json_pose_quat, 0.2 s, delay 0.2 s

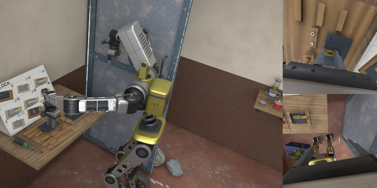R 304 -181 1152, 0 0 -100, 0 -100 0, 110. L 525 223 852, 0 0 -100, 98 -20 0, 28. Base. Camera -237 1425 2005, 16 -83 -53, -95 -27 14
{"right": {"position": [0.304, -0.181, 1.152], "rotation": [0.000, -1.000, 0.001, 0.000], "gripper": 0.110}, "left": {"position": [0.525, 0.223, 0.852], "rotation": [0.001, 0.776, 0.631, 0.001], "gripper": 0.028}, "base": [0.000, 0.000, 0.000]}

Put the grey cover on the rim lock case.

{"left": {"position": [0.520, 0.199, 0.881], "rotation": [0.001, 0.776, 0.631, 0.000], "gripper": 0.000}}
